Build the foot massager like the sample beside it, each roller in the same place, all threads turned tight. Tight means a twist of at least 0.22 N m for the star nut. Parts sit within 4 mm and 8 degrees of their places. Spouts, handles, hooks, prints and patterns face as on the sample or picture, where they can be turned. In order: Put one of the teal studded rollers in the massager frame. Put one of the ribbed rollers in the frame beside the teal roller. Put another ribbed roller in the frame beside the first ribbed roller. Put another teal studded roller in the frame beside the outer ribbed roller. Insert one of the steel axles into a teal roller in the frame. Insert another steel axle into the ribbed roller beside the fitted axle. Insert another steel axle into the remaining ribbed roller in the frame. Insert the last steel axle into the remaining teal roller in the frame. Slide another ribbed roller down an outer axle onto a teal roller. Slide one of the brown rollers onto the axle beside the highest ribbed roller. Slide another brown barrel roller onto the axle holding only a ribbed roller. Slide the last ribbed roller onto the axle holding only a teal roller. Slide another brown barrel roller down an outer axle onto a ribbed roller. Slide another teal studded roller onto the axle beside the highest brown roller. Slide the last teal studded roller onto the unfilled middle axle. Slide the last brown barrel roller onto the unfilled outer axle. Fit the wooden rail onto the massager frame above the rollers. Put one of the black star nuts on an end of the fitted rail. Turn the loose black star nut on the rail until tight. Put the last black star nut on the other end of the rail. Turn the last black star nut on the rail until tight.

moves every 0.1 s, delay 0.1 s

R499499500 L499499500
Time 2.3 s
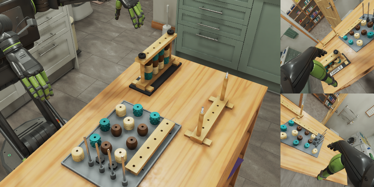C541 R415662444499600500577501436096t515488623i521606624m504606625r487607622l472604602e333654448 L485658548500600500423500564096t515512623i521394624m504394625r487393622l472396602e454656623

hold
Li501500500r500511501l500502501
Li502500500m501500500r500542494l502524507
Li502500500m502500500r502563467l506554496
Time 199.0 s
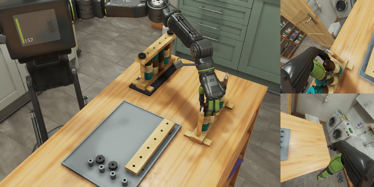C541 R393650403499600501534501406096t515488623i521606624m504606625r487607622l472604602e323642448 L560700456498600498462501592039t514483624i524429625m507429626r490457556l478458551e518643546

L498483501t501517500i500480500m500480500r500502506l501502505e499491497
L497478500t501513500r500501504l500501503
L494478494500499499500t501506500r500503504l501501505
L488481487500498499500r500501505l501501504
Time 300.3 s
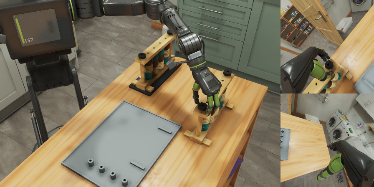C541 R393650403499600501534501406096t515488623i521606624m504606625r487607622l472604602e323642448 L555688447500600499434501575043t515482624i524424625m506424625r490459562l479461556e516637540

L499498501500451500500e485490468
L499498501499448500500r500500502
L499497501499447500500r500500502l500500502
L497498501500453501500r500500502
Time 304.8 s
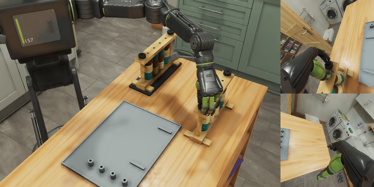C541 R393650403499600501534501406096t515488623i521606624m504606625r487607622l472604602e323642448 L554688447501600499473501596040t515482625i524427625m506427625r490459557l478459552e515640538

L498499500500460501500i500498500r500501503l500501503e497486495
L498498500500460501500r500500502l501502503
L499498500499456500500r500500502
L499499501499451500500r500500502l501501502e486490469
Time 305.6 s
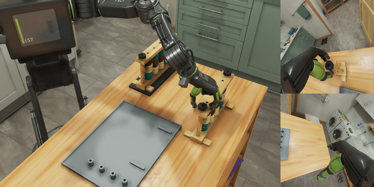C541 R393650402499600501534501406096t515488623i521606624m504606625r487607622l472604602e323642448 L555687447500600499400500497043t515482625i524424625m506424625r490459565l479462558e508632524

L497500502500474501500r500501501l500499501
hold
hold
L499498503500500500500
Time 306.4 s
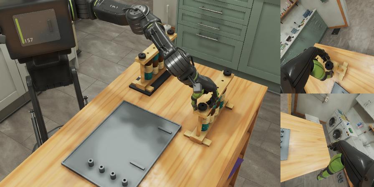C541 R393650403499600501534501406096t515488623i521606624m504606625r487607622l472604602e323642448 L554688447500600499406499467041t515481625i524425625m506425625r490460566l479461559e499636511

Lt500495500i500504500m500505500
Lt500495500i500504500m500505500
Lt500495500i500504500m500505500
Lt500500499i500504500m500505500
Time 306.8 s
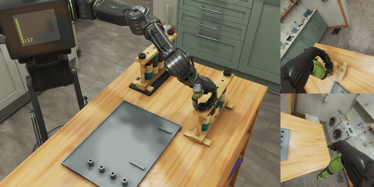C541 R393650402499600501534501406096t515488623i521606624m504606625r487607622l472604602e323642448 L554688447500600499406499466030t515476625i524430625m506432625r490460566l479461559e499636510

Li500504500m500499500
L499499502500501500500i500502500m500499500
L498499501500509499500t500491499m500503499
L498498501500521499500t501485498i499503499m500507498r500500497l500500497e518491523
L499498502500534500500t500491499m500505499l501500497
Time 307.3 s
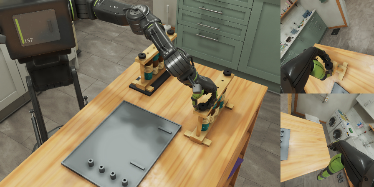C541 R393650402499600501534501406096t515488623i521606624m504606625r487607622l472604602e323642448 L554688447500600499404500471028t515476624i524433625m506432625r490460566l479461559e500635512

L500498503500545500500t500491498i499504499m500505498r500500497
L500499502500551500500t499490498i499505499m500506498r500500497l501499498e524498545
L499499502500552500500t498488497m500507498l500500498
L499498501499549499500t498486496i499506498m500507497r500500497l500500498
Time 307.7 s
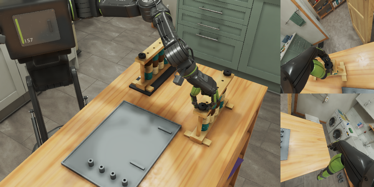C541 R392650403499600501534501406096t515488623i521606624m504606625r487607622l472604602e323642448 L554688447500600500405500531026t517474624i524434625m506433625r490460562l479460556e511632530

L499499501499545499500t498485496i499507498m500509497r500500497l500500498
L500498501499542499500t498484496i499507498l500499498
L500498501500540500500r500499498l500499498
L500498501500539500500l500499498
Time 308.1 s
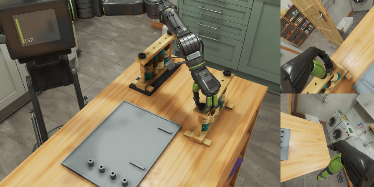C541 R393650403499600501534501406096t515488623i521606624m504606625r487607622l472604602e323642448 L554688447501600499444501583025t516473624i523434625m506433625r491460559l479460553e516637540

L499498501499538499500
L500498501499536499500t498484495r499499499l500499499
L499498501499528500500
L498499501499515500500
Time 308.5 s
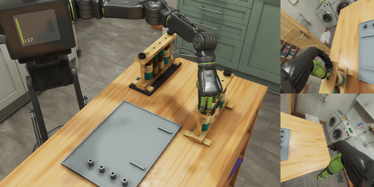C541 R393650403499600501534501406096t515488623i521606624m504606625r487607622l472604602e323642448 L554688447501600499501501600025t516473624i523434625m507433626r490459557l478459551e513643532

L498498501500505500500r500499499
L498498501
Lt498489497i500504499m499507497r500499499
Lt499494499i500502500m500504499
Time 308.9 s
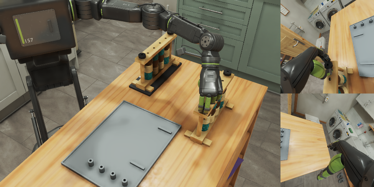C541 R393650403499600501535501406096t515488623i521606624m504606625r487607622l472604602e323642448 L554688447501600499510501600025t516473624i524434625m506433626r490458556l478458551e512643530

L498498501500499500500t500499500i500501500m500501500
L498498501500494500500t500501500i500498500m500498500r500501500
L499499501500484500500t500503500i500496500m500496500e506493516
L499499501499473500500t500507500i500491500m500492500r500501502l500501501
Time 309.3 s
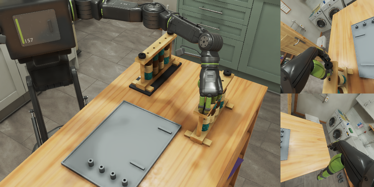C541 R393650402499600501534501406096t515488623i521606624m504606625r487607622l472604602e323642448 L554688447501600499503501600029t515475625i524433625m506431626r490458556l478458551e513643531

L498498501499466500500t500508500i500492500m500493500r500501504
L498498501500463500500t500505500i500495500l501502505
L498498501500461501500r500501506l500501504
L498498500499459501500
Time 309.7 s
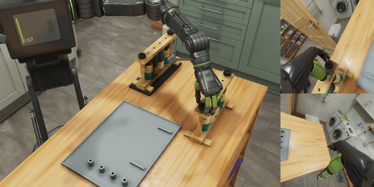C541 R393650403499600501534501406096t515488623i521606624m504606625r487607622l472604602e323642448 L554688447501600499449501586044t515483625i524424625m506424626r490460561l478460555e516637540

L499498500499458500500r500500504l500500502e492485485
L499498500500455500500r500500502
L500498501500450501500r500500502l501500502
L499498501500447501500
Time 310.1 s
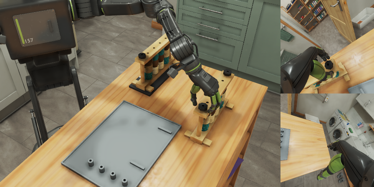C541 R393650403499600501534501406096t515488623i521606624m504606625r487607622l472604602e323642448 L555688447500600499407501536044t515483625i524424625m506424626r490460565l478460557e511632531

L499499501500448500500l500500502
L498499501500456500500
L497499501500466501500
L497499502500480501500
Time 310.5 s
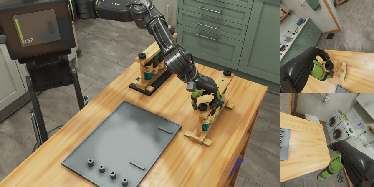C541 R393650402499600501534501406096t515488623i521606624m504606625r487607622l472604602e323642448 L555687447500600499403500478044t515483625i524424625m506424626r490460566l478460559e503633517

hold
hold
hold
L499499502500500500500t500495500i500505500m500506500
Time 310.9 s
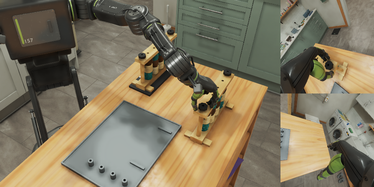C541 R393650403499600500535501406096t515488623i521606624m504606625r487607622l472604602e323642448 L555687447500600499406499467044t515483625i524424625m506424626r490460566l478460559e498636510

L498499501500499500500
Lt500495500i500505500m500506500
Lt499495500i500505500m500506500
Li500505500m500506500
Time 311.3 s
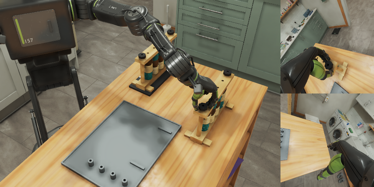C541 R393650402499600501534501406096t515488623i521606624m504606625r487607622l472604602e323642448 L555688447500600499406499466033t516478625i524430625m506430626r490460566l478460559e498636509

Lt500495500i500505500m500506500
Lt500500499i500505500m500500499
L499499502500503500500t500495498i499502499m500503498
L499499502500514499500t501488497i499504498m500506497r500499498l501500498e513491515
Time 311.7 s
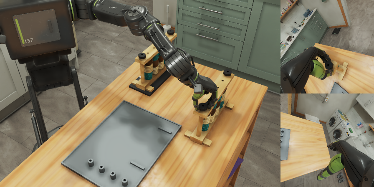C541 R393650402499600501534501406096t515488623i521606624m504606625r487607622l472604602e323642448 L555688447500600499406499467028t515477624i524434626m506433625r490460566l478460559e498636510

L498498501500526499500t501486497m500507498r500500497
L498498502500539500500i499505499r500500497l501500497
L499498501500548500500r500500497
L499499501500552500500t500487497i499506499m500507498r500500497l500500498e523502543
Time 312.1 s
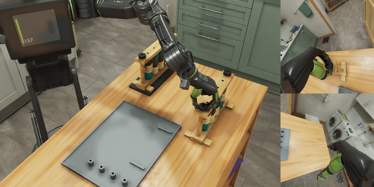C541 R393650403499600501535501406096t515488623i521606624m504606625r487607622l472604602e323642448 L555688447500600500402500519026t516475624i523433625m506434625r490460563l479460556e509632527

L498499501499552500500t499485496i499507498m500508497r500500497l500500498
L498499501499547500500t499484496i499508498r500500497l500499498
L498499501500543500500t499484496m500509497r500500497l500499498
L498499501500541499500l500499498e504511505
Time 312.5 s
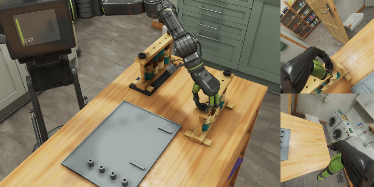C541 R393650403499600501534501406096t515488623i521606624m504606625r487607622l472604602e323642448 L555688447501600499438501578026t515474624i523433625m506434626r490460559l479459553e515636539

L498499501500539500500r500499498l500499498
L498498501500539500500
L498498501499537499500
L498499501499534499500r499499499l500500499
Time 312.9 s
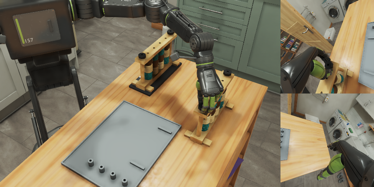C541 R393650403499600501534501406096t515488623i521606624m504606625r487607622l472604602e323642448 L555688447500600499483501598026t515474624i523433625m507434626r491459557l478459552e515639538

L497499501500523500500
L497499501500510500500
Lr500498499
hold
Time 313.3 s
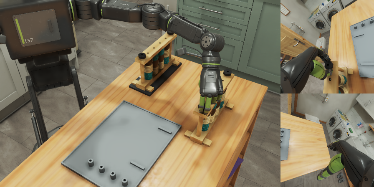C541 R393650402499600501535501406096t515488623i521606624m504606625r487607622l472604602e323642448 L555688447500600498509502600026t515474624i523434625m507434626r490458556l478459551e512643530

Lt501485496i500507498m499508497
Lt500493499i500503500m500504499r500501500
L498498501500499499500t500501500i500499500m500499500
L498498501500490500500t500503500i499497500m501497500
L498499501500479500500t500504500i499495500m500495500
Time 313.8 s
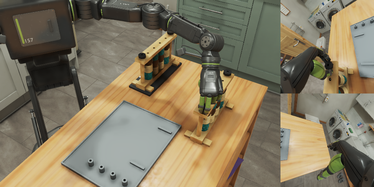C541 R393650403499600501534501406096t515488623i521606624m504606625r487607622l472604602e323642448 L555688447501600498507502600028t515476624i524433625m506433626r490458556l478459551e512642530

L498499502500470500500t501507500i500492500m500490500r500501503l500500502
L499498502500464500500m500493500r500501504l500501503
L499497501499461500500t500503500r500501507l501502506
L498497500499460501500r500501506l500501504
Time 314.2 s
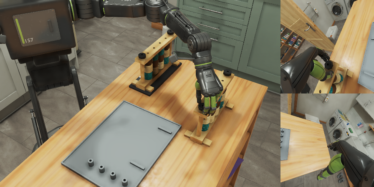C541 R393650403499600501534501406096t515488623i521606624m504606625r487607622l472604602e323642448 L555688447501600499456501590044t515483624i523425625m507424626r490459560l478460554e516638540

L498498500500460501500t500499500l500500503
L499499500500457500500r500500502l500500502
L499499500500452500500r500500502e486489470
L499498501499449500500
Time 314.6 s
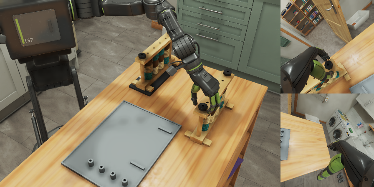C541 R393650402499600501534501406096t515488623i521606624m504606625r487607622l472604602e323642448 L555688447500600499416501554043t515482624i524425625m507424626r490460565l478460558e514635537

L499497501500447500500l501500501
L499498502500451501500
L498499501500459501500
L498499502500471500500l500501501
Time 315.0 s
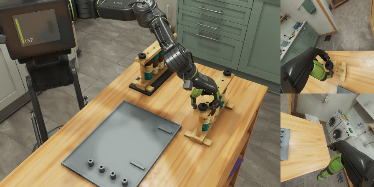C541 R393650402499600501534501406096t515488623i521606624m504606625r487607622l472604602e323642448 L555688447500600499402500479043t515482624i524425625m507424626r490460566l479460559e503635515

L497499502500486500500
hold
hold
hold
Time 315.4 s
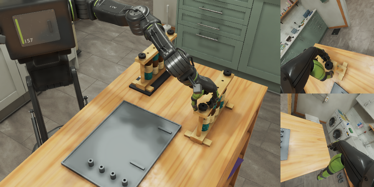C541 R393650402499600501535501406096t515488623i521606624m504606625r487607622l472604602e323642448 L555688447500600499406500467043t515482624i524425625m507424626r490460566l479461560e499636511

hold
L498499501500499500500t500495500i500505500m500506499
hold
Lt500495500i500505500m500506500
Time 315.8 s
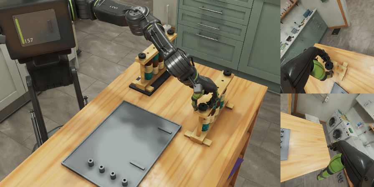C541 R393650402499600501534501406096t515488623i521606624m504606625r487607622l472604602e323642448 L555688447500600499406500466038t515480624i524427625m507427625r490460566l479461560e499637510

Lt500496500i500505500m500505500
Lt500496500i500505500m500505500
Lt500496500i500505500m500505500
Lt500499500i500501500m500501500
L499499501500503500500t500492498i500503499m499503498r500500499l500499499
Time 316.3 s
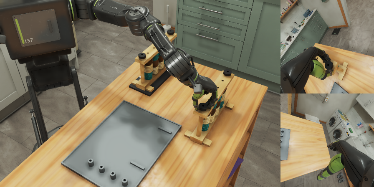C541 R393650403499600501534501406096t515488623i521606624m504606625r487607622l472604602e323642448 L555688447500600499406500466028t515476625i524433626m507433626r490460566l479461560e499637510

L499499501500514500500t501485496i499506498m499506497r500500497l501500497
L499499502500526500500t501482495i499508498m499508497l501500497e522489530
L499498502500539499500i499507498r500500497l501499497
L499498502500548499500i499508498m500509497r500500497l501500497
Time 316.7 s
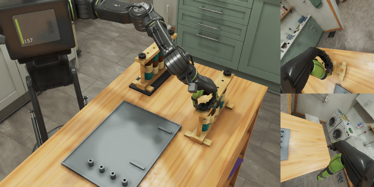C541 R392650402499600501534501406096t515488623i521606624m504606625r487607622l472604602e323642448 L555688447500600499401500485025t516474624i524434625m506433625r490460564l479461557e504634517

L499498502500552500500r500500497l500500498
L499499502500552500500r500500497l500500498
L499499501499547500500e511507526
L499498501499543499500t499484496r500499497l500499498
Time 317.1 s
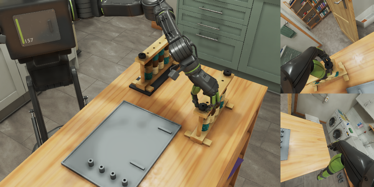C541 R393650403499600501534501406096t515488623i521606624m504606625r487607622l472604602e323642448 L554688447500600500416500554025t517474624i524434625m506434625r490460560l479461554e514635535

L498498501500541499500
L499499501500540500500
L499499501499539500500r499499499l500499499
L498498501499537499500
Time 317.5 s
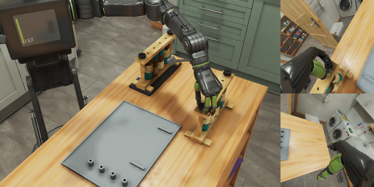C541 R393650403499600501534501406096t515488623i521606624m504606625r487607622l472604602e323642448 L554688447500600499463501593025t516474624i524434625m506434625r491459557l479460552e516639540

L499498501500534499500
L498499501500523499500t499484496r500499499l500499499
L498499501500510500500
hold
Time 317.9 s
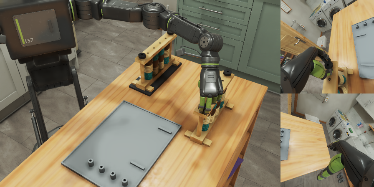C541 R393650402499600501534501406096t515488623i521606624m504606625r487607622l472604602e323642448 L555688447501600498507502600025t516474624i524435625m506434625r490459557l478458551e513643531

hold
L498498501500499499500t499485496i499506498m500507498r500499500
L498498501500497499500t499493498i499503499m500503499
L498498501500487500500t500501500i500499500m500499500r500501500
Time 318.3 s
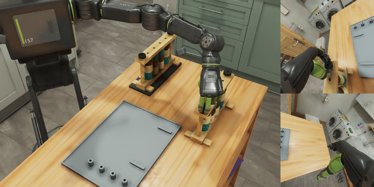C541 R393650403499600501534501406096t515488623i521606624m504606625r487607622l472604602e323642448 L554688447500600499509501600025t516474624i524435625m506434625r490458556l478458551e512643529

L499498501500476500500t500503500i500497500m500498500r500501500e508492524
L499498502499467500500t501504500i500495500m500496500
L499499502499463500500t501508500i500491500m500492500r500501502l500501501
L498499501499461500500t500505500i500491500m500492500r500501506l501502505
